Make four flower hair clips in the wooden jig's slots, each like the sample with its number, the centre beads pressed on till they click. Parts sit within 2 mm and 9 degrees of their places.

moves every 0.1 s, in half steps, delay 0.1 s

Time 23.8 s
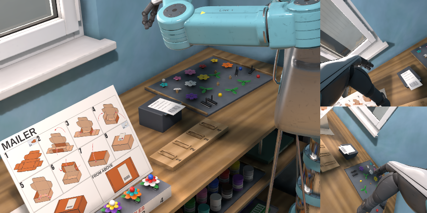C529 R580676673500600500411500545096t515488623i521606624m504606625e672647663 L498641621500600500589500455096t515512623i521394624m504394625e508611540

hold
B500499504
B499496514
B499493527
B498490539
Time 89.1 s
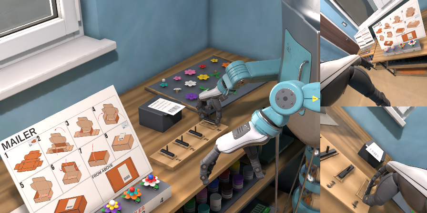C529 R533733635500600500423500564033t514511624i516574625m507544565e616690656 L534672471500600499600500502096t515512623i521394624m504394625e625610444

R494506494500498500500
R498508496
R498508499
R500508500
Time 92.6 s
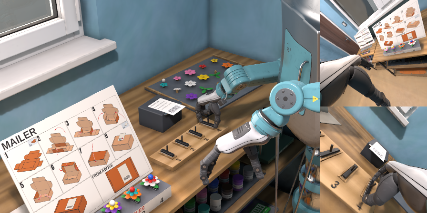C529 R532736634500600500423500563033t515512624i515574625m507544565e615690656 L534672471500600500600500502096t515512623i521394624m504394625e625610444

Rt500506500
Rt500503500i500497500
R500498500t500500499i500501500
Rt500499500
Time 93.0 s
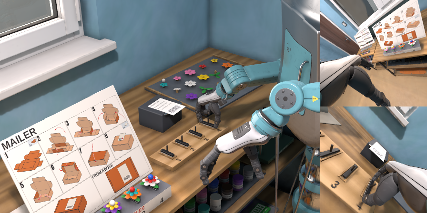C529 R532736634500600500423500563033t515511624i515575625m507544565e615690656 L534672471500600499600500502096t515512623i521394624m504394625e625610444

Rt500498500i500501500
Rt500498500i500502500
Rt500497500i500503500
Rt500495500i500509500m500499504
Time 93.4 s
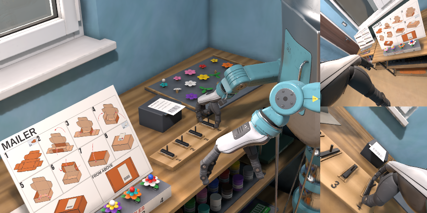C529 R532736634500600500423500563036t515509624i515577625m507544565e615690656 L534672471500600499600500502096t515512623i521394624m504394625e625610444

Rt500497500m500500506
Rt500500501i500506500m500500506
Rt500501500m500500505
hold
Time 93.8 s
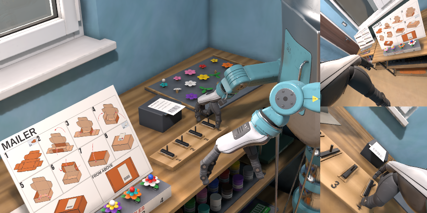C529 R532736634500600500423500563043t515506624i515586625m507544571e615690656 L534672471500600499600500502096t515512623i521394624m504394625e625610444

R500498500
hold
R500498500
R500494500m500500501
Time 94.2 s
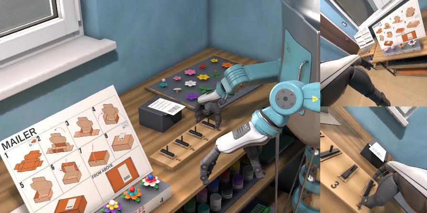C529 R532736634500600500423500563043t515507624i515586625m507543574e615690656 L534672471500600499600500502096t515512623i521394624m504394625e625610444

R500488500
R500484500
R500482500
R500480500
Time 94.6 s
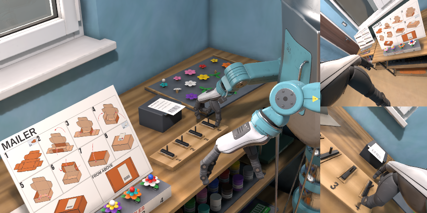C529 R532732634500600500423500563043t515507624i515586625m507543574e615690656 L534672471500600500600500502096t515512623i521394624m504394625e625610444

R500482500
R500482500
R500484500
R500488500
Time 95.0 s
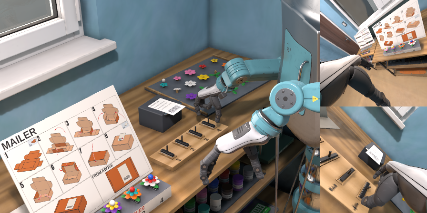C529 R532729634500600500423500563043t515507624i515586625m507543574e615690655 L534672471500600499600500502096t515512623i521394624m504394625e625610444

hold
hold
R499498502t500501500i500499500
R499490512500502500500t500506500i500494500
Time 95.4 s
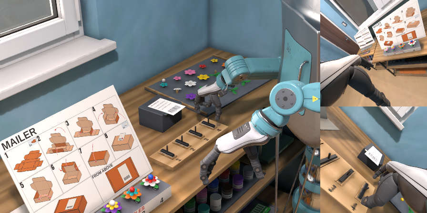C529 R532728634500600500423500563043t515507624i515586625m507543574e615690655 L534672471500600499600500502096t515512623i521394624m504394625e625610444

R503482528500504500500t500512500i500488500
R506482557500514500500t500512500i500488500
R505486583500524500500t500501500i500498500e512488529
R507492598500530500500t500504499i500495499m500500497e511488531
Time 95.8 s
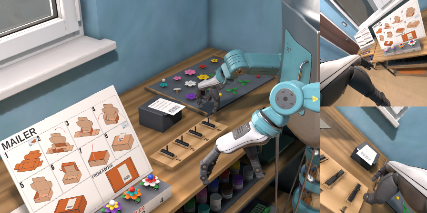C529 R533724648500600500431500572028t515517624i515575625m507543574e616688659 L534672471500600500600500502096t515512623i521394624m504394625e625610444

R507498605500532500500t500501500i500498500m499500500e511488527
R508504608500534500500t500503500m500500501e510490521
R508504608502536501500t500500501i500499500m500500501e505492518
R509508606503536499500t500505500i500494499m500500498e499494516
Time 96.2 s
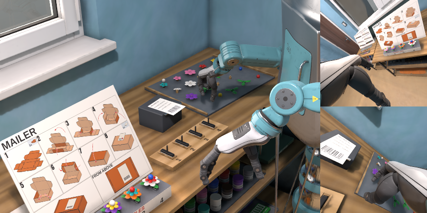C529 R534725667500600499448500586024t515519624i515573625m506543574e618686664 L534672471500600500600500502096t515512623i521394624m504394625e625610444

R507510605501534498500t500500501i500499500m500501500
R506510607500534500500t500504500i500496500m500500499
R507510605502534501500t499500500i500503501m500500502
R508510601502530501500t500500499i500502500m500500501
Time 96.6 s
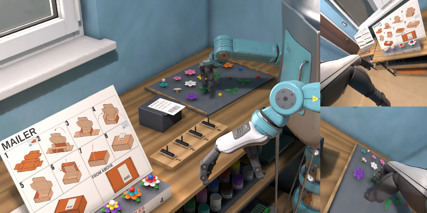C529 R536727690500600499471501596019t515522625i515570625m506543573e617686667 L534672471500600500600500502096t515512623i521394624m504394625e625610444

R507512591503524499500t500499500e485494523
R505516565
R502518540500504500500
R501512517
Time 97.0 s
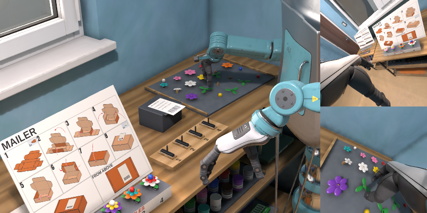C529 R537730705500600500482501598022t515521625i515572625m506543574e615684671 L534672471500600500600500502096t515512623i521394624m504394625e625610444

hold
hold
R501500498
hold
R500506500
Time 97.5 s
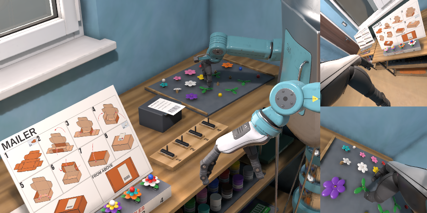C529 R537731705500600500482500598022t515521625i515572625m506543574e615684671 L534672471500600499600500502096t515512623i521394624m504394625e625610444

R500516500
R500524500
R500528500
R500528500
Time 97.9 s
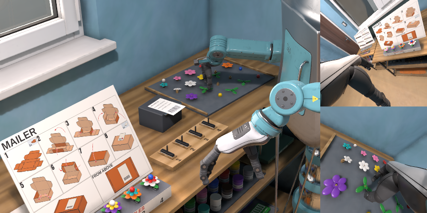C529 R537735705500600500482500598022t515521625i515572625m506543574e614685670 L534672471500600499600500502096t515512623i521394624m504394625e625610444

R501526498
R500518500
R500508500
hold
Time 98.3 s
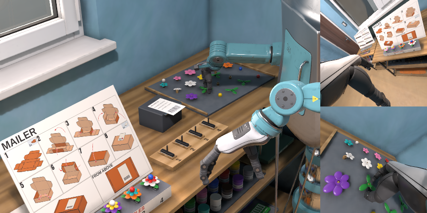C529 R537739705500600500482500598022t515521625i515572625m506543574e614686669 L534672471500600499600500502096t515512623i521394624m504394625e625610444

hold
Rt500504500i500498500
Rt500506500i500496500
Rt500506500i500496500
Rt500505500i500496500
Rt500505500i500496500
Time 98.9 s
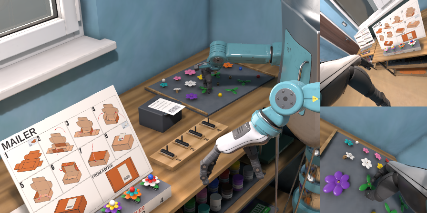C529 R537739705500600500482500598014t515527625i515569625m506543574e614686669 L534672471500600499600500502096t515512623i521394624m504394625e625610444

Rt500505500i500496500
Rt500504500i500496500
Rt500505500i500496500
Rt500505500i500496500
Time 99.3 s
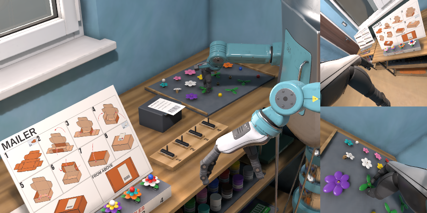C529 R537739705500600500482500598006t515532625i516564625m506543574e614686669 L534672471500600499600500502096t515512623i521394624m504394625e625610444

Rt500505500i500495500
Rt500505500i500495500
Rt500505500i501495500
Rt500503499i500497499
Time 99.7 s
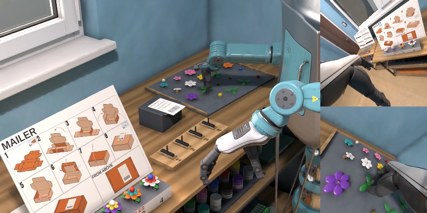C529 R537739705500600500482500598000t515537625i516560626m506543574e614686669 L534672471500600499600500502096t515512623i521394624m504394625e625610444

Rt501506498i501495498m500500497
R500502500t501506497
Rt500509497i501492498m500500497
Rm500500497
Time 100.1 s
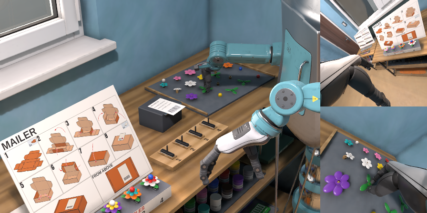C529 R537739705500600500482500598000t515538624i516559625m506544572e614686669 L534672471500600500600500502096t515512623i521394624m504394625e625610444

Rm500500497
Rt501508498m500500497
Rm500500497
R500490500m500500497
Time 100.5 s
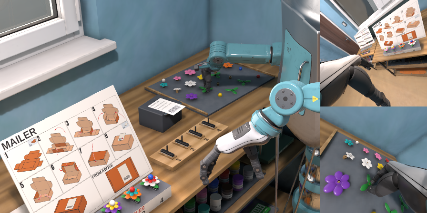C529 R537739705500600500482500598000t515538625i516558626m507544568e614686669 L534672471500600499600500502096t515512623i521394624m504394625e625610444

R499474497
R491460477
R480456443500494500500m500501498e490504493
R470456415500486500500e486508488
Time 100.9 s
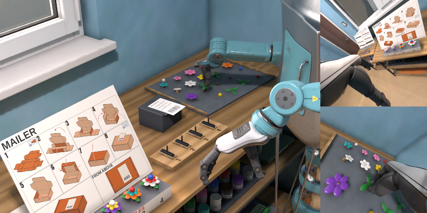C529 R535732699500600500481500598000t515538625i516559626m507544565e614686668 L534672471500600499600500502096t515512623i521394624m504394625e625610444

R466460403501478498500e481510485
R465464398501474498500e477510485
R463466396500472500500e474510485
R464466399500470500500
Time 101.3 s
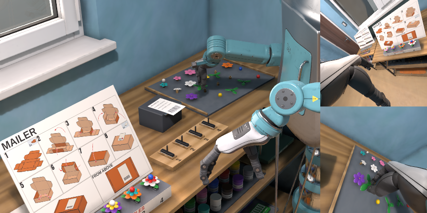C529 R529725681500600501466499594000t515538625i516559626m507545564e609688665 L534672471500600499600500502096t515512623i521394624m504394625e625610444

R464468399500470500500
R463470396498470499500
R464474395498472499500
R463476396500472500500e449510471
